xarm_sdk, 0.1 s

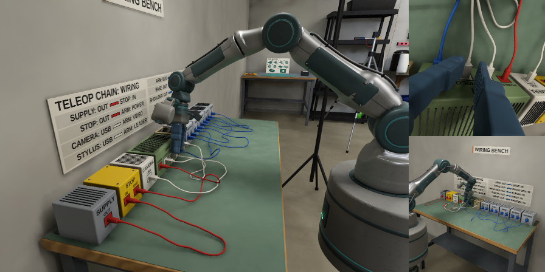R 684 145 888, -7 31 -95, -23 92 32, 20. Base. Camera 186 811 1239, 46 -82 -34, -87 -49 0
arm.set_servo_cartesian([684.3, 144.9, 888.1, 161.6, 0.2, -166.1])
arm.set_gripper_position(192)
base.move(0.0, 0.0, 0.0)

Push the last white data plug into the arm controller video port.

arm.set_servo_cartesian([663.3, 140.5, 931.2, 161.6, 0.1, -166.1])
arm.set_gripper_position(239)
base.move(-0.1, 0.0, 0.0)
